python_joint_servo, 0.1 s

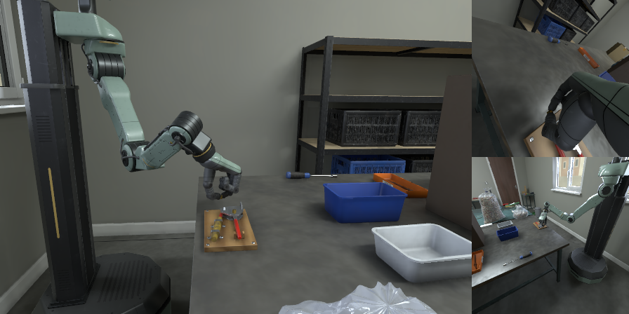R joints 62 36 83 40 -110 -68, 462 -451 43, 0 0 -100, 92 39 0, 0, tips 22 43 128, 25 68 130, 8 53 76, -13 51 68. Torso joints 484. Base. Camera 316 -1266 361, 22 95 -22, 97 -22 1
arm.servo_j([1.081, 0.624, 1.450, 0.695, -1.914, -1.189])
arm.gripper.move(0.000)
arm.move_thumb(0.022, 0.043, 0.128)
arm.move_index(0.025, 0.068, 0.130)
arm.move_middle(0.008, 0.053, 0.076)
arm.move_ring(-0.013, 0.051, 0.068)
torso.move(0.484)
base.move(0.000, 0.000, 0.000)

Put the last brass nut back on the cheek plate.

arm.servo_j([1.094, 0.739, 1.234, 0.705, -1.945, -1.390])
arm.move_thumb(0.023, 0.047, 0.127)
arm.move_index(0.025, 0.065, 0.129)
arm.move_middle(0.008, 0.054, 0.075)
arm.move_ring(-0.013, 0.051, 0.067)
